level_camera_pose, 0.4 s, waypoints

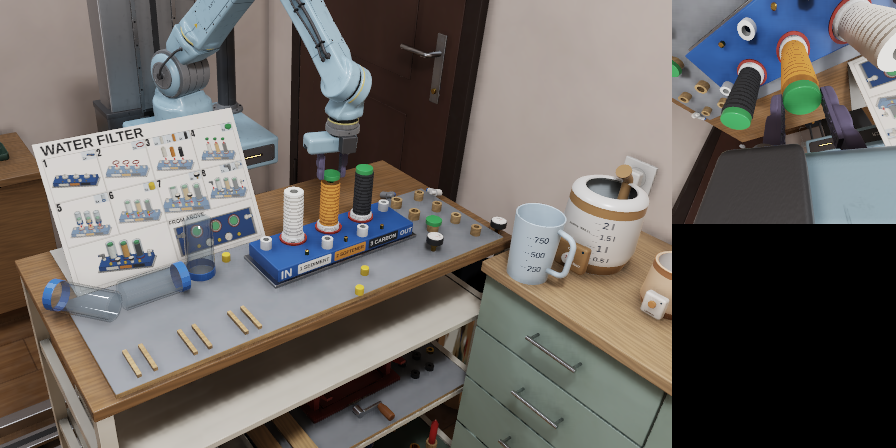R 38 595 1228, -1 100 0, -93 -1 -36, 36. Base. Camera 1584, 3 51 86, 100 -5 0
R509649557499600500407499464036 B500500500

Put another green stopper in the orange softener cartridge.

R509651557500600500407500464026 B500501500
